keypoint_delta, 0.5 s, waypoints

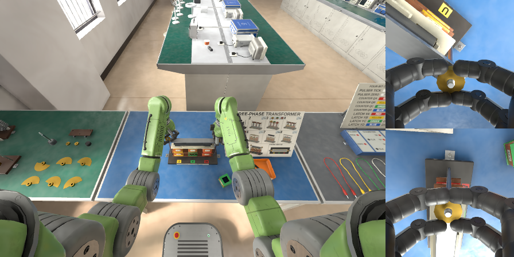R 135 665 433, 0 100 0, 7 0 -100, 0, tips 19 -6 130, 18 5 131, -18 8 132, -18 -11 129. L -134 665 439, 0 100 0, -81 0 -59, 4, tips 19 10 128, 18 -10 131, -18 -5 127, -18 8 130. Base. Head 0 52. Camera 1675, 0 79 61, 100 0 0

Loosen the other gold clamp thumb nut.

R498501502484499488517499510t500505496i500488493m500488492r500509495 L500501498520500496477500507t500498499i500511493m500505498r500492494 B500500500
